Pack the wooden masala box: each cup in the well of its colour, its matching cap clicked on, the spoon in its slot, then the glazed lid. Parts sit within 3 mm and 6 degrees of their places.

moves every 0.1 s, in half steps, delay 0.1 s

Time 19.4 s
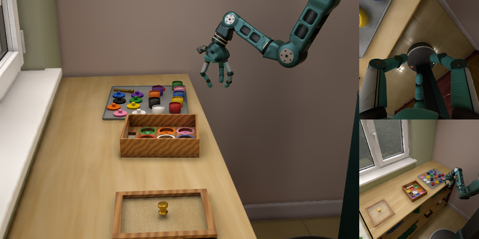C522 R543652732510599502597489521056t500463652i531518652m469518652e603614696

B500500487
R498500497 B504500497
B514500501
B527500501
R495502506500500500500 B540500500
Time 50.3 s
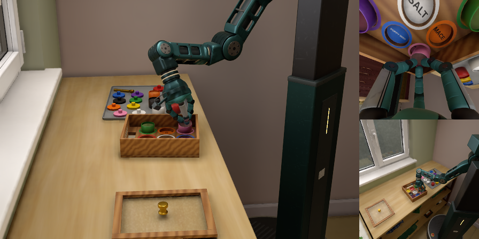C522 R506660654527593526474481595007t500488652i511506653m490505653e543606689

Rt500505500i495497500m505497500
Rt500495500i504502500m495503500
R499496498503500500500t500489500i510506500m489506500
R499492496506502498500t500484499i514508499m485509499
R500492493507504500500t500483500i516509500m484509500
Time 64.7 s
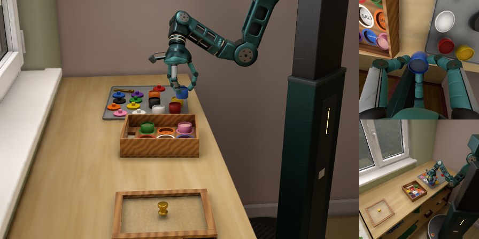C522 R504645685513598487528509596042t500470652i524514652m475515652e561618713

R500500417497464500500i488492494m512492495
R502500416500464500500i488492495m512492495
R503500417500464500500i488492495m512492495
R502500416498464501500i488492495m512492495
R502502416497462500500i488492495m512492495
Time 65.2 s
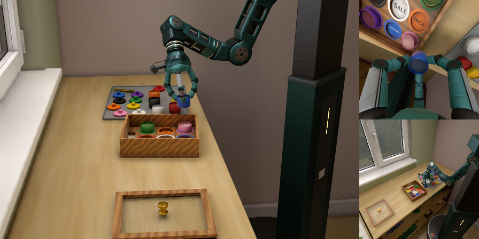C522 R505645663517598492495509599041t500470652i524514652m475515652e552614704

R503506417497462500500i488492495m511491495
R502512418498464501500i488491495m511491495
R502522418500466500500i488491495m511491495
R501536431500470500500t500511496i488491495m511491495
R501546448498476501500i488491495m511491495
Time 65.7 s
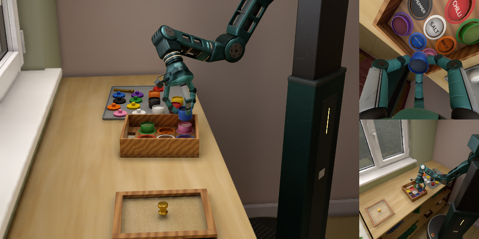C522 R505650642519598498463509592041t500470652i524514652m475514652e544607691

R502548472498486501500i488491495m511491495
R500540490i488491495m511491495
R500522500i488491495m511491495
Ri488491495m511491495
Ri488491495m511491495
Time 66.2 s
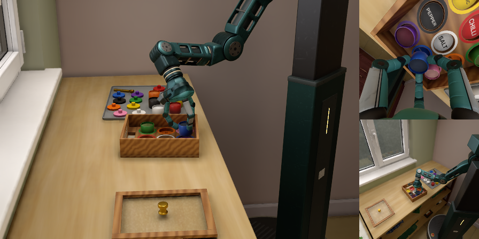C522 R506658638519598499457509590041t500470652i524514652m475514652e543606689

R500500500i488491495m511491495
R500502500i488491495m511491495
R498510501i488491495m511491495
R498520501i488491495m511491495
R498524501i489491495m511491495
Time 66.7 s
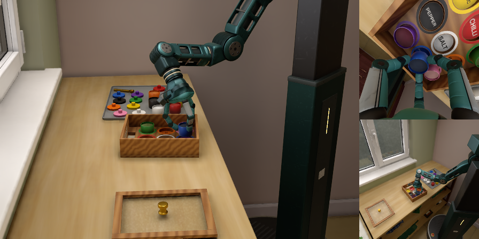C522 R505660638519598499457509590041t500470652i524514652m475514652e543606689

R498524501i489491495m511491495
R498522501i489491495m511491495
R500518500i489491495m511491495
R500510500i489491495m511491495
R500504500i489491495m511491495
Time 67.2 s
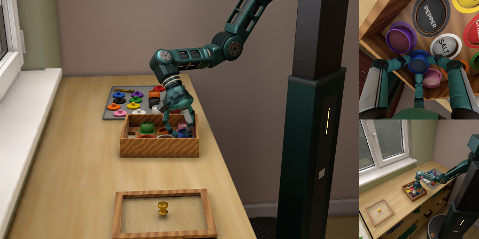C522 R505665638519598499457509590041t500470652i524514652m475515652e543606689

Ri489491495m511490495
Ri489491495m511490495
Rt500508498i492493497m508493497
Rt500503499i497498499m503497499
Rt500499500i501500500m499500500
Rt500499500i501501500
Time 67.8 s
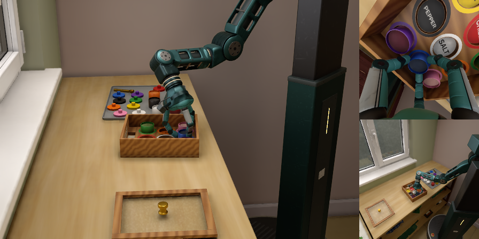C522 R505665638519598499457509590043t500469652i524514652m474515652e543606689

Rt500498500i502501500m499501500
Rm499501500
hold
hold
R500496500i503502500m499501500
R500484500
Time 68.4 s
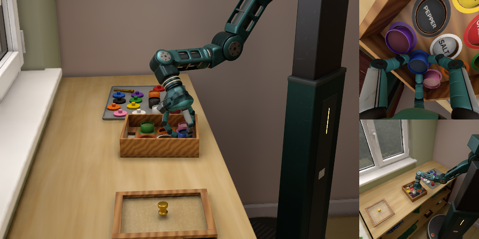C522 R505666638519598499457509590048t500467652i527516652m472516652e543606689

R500468503t500498500i504502500m497502500
R497450517500506500500
R493440532503514500500
R487444555506522501500t500499500
R481456574506530501500
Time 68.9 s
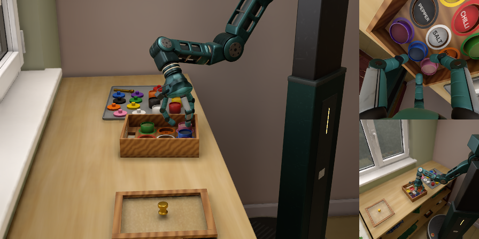C522 R503653645518598499466507594054t500465652i531518652m469518652e545608693

R478472584506536501500
R477482586507536503500
R477492586508536501500
R477498586508536501500
R477500586507536503500
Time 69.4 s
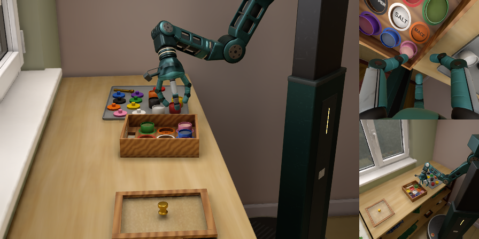C522 R497649667516599498498502600055t500464652i531518652m469518652e548612704

R477500586507536503500
R477500586507536503500
R477500586508536501500
R478500584508536501500
R476500585508536504500
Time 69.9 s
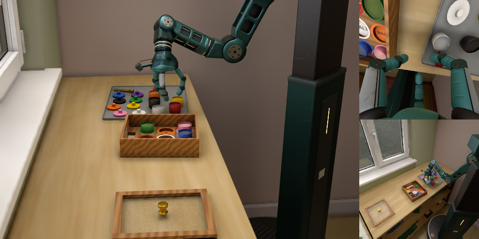C522 R491649690513599499532497595055t500464652i531518652m469518652e550614712

R477500586508536504500
R477500586507536503500
R477500586507536503500
R477500586508536501500
R478500584508536501500
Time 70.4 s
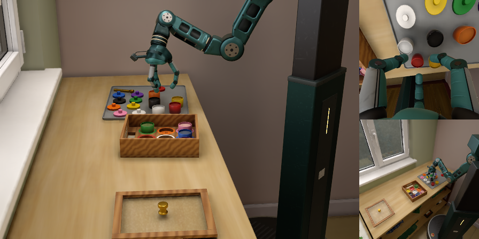C522 R484649714511599501561492579055t500464652i531518652m469518652e550614719

R476502585508534504500
R477506586508536504500
R479512585507536503500
R480524580507534503500
R482534571507530503500
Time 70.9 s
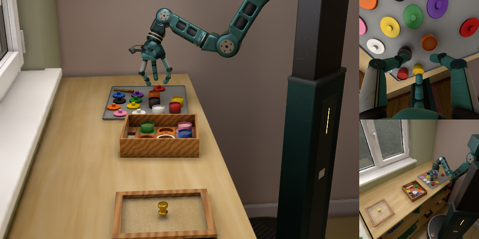C522 R478652736510599503584490554055t500464652i531518652m469518652e548612726

R488538545506518501500
R495534521503508500500
R498520504
R500508500
hold
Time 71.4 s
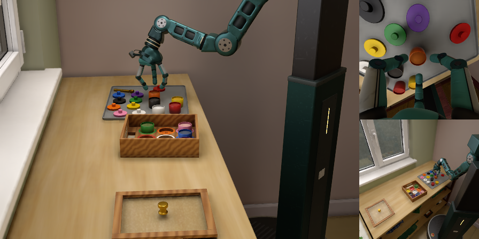C522 R476658742510599505588489546055t500464652i531518652m469518652e548612727

hold
R500514500
R500528497
R500536497
R499532498
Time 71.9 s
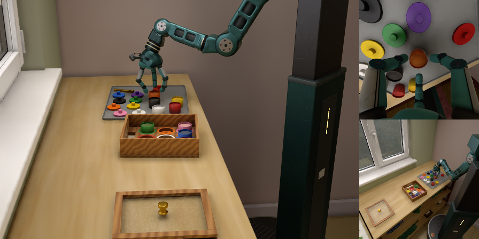C522 R476663742510599505588489546055t500464652i531518652m469518652e549612727

R500520500
hold
hold
Rt500502500i498499500m502499500
R500500500t500504500i496498500m504498500
Rt500504500
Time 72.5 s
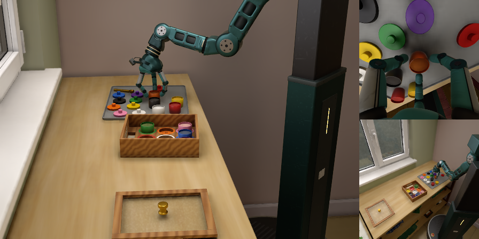C522 R476666742509599505588490546051t500466652i529517652m471517652e549612727

Rt500504500i496498500m504498500
Rt500504500i496498500m504498500
Rt500504500i496498500m504498500
Rt500499500i501500500m501499500
Rt500503499i495497498m505497498
Rt500508497i489494496m510494496
Rt500512496i486492494m514492494
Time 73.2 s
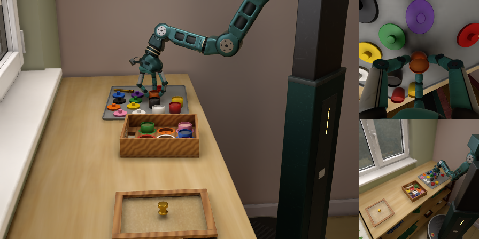C522 R476666742509599505588489546043t500470652i526515652m475514652e549612727

R500498500
R500484500m512493495
R500466497
R502448489500496500500
R503438476500492500500
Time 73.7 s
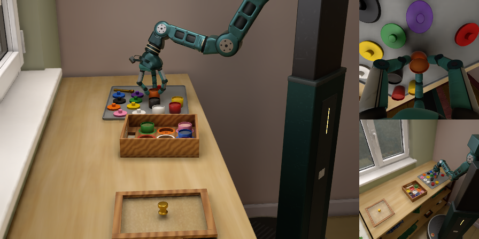C522 R477661742509599505588490547041t500471652i525514652m476514652e549612726

R506436457500486500500
R508444438500478500500
R512458419500470500500
R514470405500466500500
R516480396499464498500
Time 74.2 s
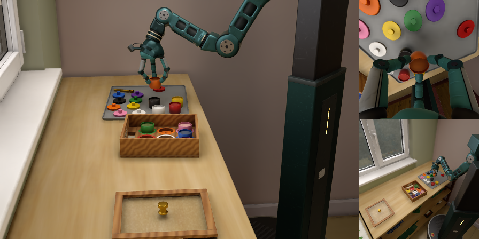C522 R479647726507599507577490563041t500471652i525514652m476514652e548613721

R516490396499464498500
R514496395499464498500
R517500395499464498500
R516500396500464500500
R516500396500464500500
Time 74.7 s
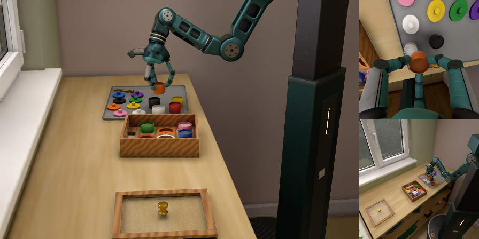C522 R483645698506599509552489585041t500471652i525514652m476514652e549613711

R514498395498464501500
R514498395497464500500
R516500396499464498500i488492495
R515502399499464498500i488492495
R515508402498466501500i488492495
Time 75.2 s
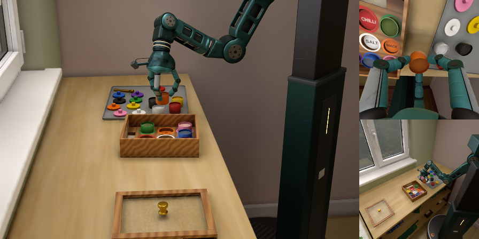C522 R487645671502599511521489597041t500471652i525514652m476514652e547611700

R513516413498470501500i488491495
R509536440498478501500i488491495
R505550469499488498500i488491495m512492495
R503552491i488491495m512492495
R500540500498500501500i488491495m512492495
